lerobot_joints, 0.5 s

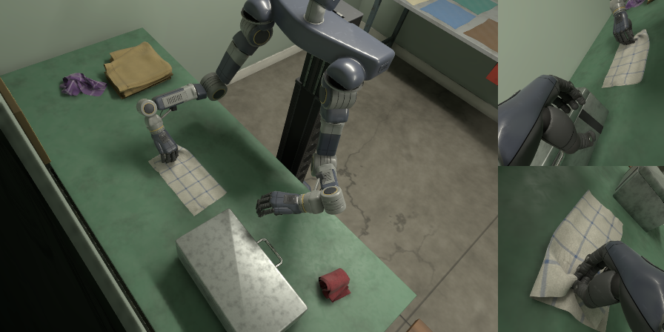R joints 18 36 -15 55 44 -95 -97, 513 -183 815, 0 -2 -100, -5 100 -2, 0, tips 17 43 121, 21 57 125, 5 52 123, -13 52 122, -27 54 109. L joints 59 21 -16 99 67 -105 -66, 419 308 973, 22 -26 -94, -61 72 -34, 45, tips 14 -17 124, 21 -77 125, 4 -77 125, -13 -77 122, -28 -79 110. Torso joints 636. Base. Camera 936 664 2041, -43 -40 -80, -77 63 10
{"right_j1.pos": 18.0, "right_j2.pos": 36.5, "right_j3.pos": -15.2, "right_j4.pos": 54.8, "right_j5.pos": 44.5, "right_j6.pos": -95.2, "right_j7.pos": -97.1, "right_grip.pos": 0, "right_thumb_x.pos": 17.4, "right_thumb_y.pos": 43.4, "right_thumb_z.pos": 121.5, "right_index_x.pos": 20.7, "right_index_y.pos": 56.8, "right_index_z.pos": 124.7, "right_middle_x.pos": 4.8, "right_middle_y.pos": 52.2, "right_middle_z.pos": 123.1, "right_ring_x.pos": -12.6, "right_ring_y.pos": 52.0, "right_ring_z.pos": 122.0, "right_little_x.pos": -27.2, "right_little_y.pos": 53.9, "right_little_z.pos": 109.3, "left_j1.pos": 59.1, "left_j2.pos": 20.6, "left_j3.pos": -16.1, "left_j4.pos": 98.8, "left_j5.pos": 66.9, "left_j6.pos": -105.4, "left_j7.pos": -65.9, "left_grip.pos": 47, "left_thumb_x.pos": 14.4, "left_thumb_y.pos": -16.8, "left_thumb_z.pos": 124.2, "left_index_x.pos": 21.1, "left_index_y.pos": -77.0, "left_index_z.pos": 124.9, "left_middle_x.pos": 3.6, "left_middle_y.pos": -77.2, "left_middle_z.pos": 125.3, "left_ring_x.pos": -12.7, "left_ring_y.pos": -77.3, "left_ring_z.pos": 121.6, "left_little_x.pos": -27.6, "left_little_y.pos": -79.2, "left_little_z.pos": 109.5, "t1.pos": 636.1, "forward.pos": 0.0, "left.pos": 0.0, "turn_left.pos": 0.0}

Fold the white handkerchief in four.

{"right_j1.pos": 17.2, "right_j2.pos": 35.9, "right_j3.pos": -15.3, "right_j4.pos": 55.2, "right_j5.pos": 44.4, "right_j6.pos": -94.7, "right_j7.pos": -96.3, "right_grip.pos": 0, "right_thumb_x.pos": 18.5, "right_thumb_y.pos": 64.4, "right_thumb_z.pos": 111.5, "right_index_x.pos": 19.9, "right_index_y.pos": 41.7, "right_index_z.pos": 118.7, "right_middle_x.pos": 4.9, "right_middle_y.pos": 48.9, "right_middle_z.pos": 121.6, "right_ring_x.pos": -12.6, "right_ring_y.pos": 52.0, "right_ring_z.pos": 122.0, "right_little_x.pos": -27.0, "right_little_y.pos": 53.8, "right_little_z.pos": 109.3, "left_j1.pos": 59.0, "left_j2.pos": 20.6, "left_j3.pos": -16.1, "left_j4.pos": 98.8, "left_j5.pos": 66.9, "left_j6.pos": -105.4, "left_j7.pos": -65.9, "left_grip.pos": 47, "left_thumb_x.pos": 14.5, "left_thumb_y.pos": -16.6, "left_thumb_z.pos": 124.2, "left_index_x.pos": 21.1, "left_index_y.pos": -77.1, "left_index_z.pos": 124.9, "left_middle_x.pos": 3.6, "left_middle_y.pos": -77.3, "left_middle_z.pos": 125.3, "left_ring_x.pos": -12.7, "left_ring_y.pos": -77.5, "left_ring_z.pos": 121.6, "left_little_x.pos": -27.6, "left_little_y.pos": -79.4, "left_little_z.pos": 109.5, "t1.pos": 635.9, "forward.pos": 0.1, "left.pos": 0.1, "turn_left.pos": 0.0}
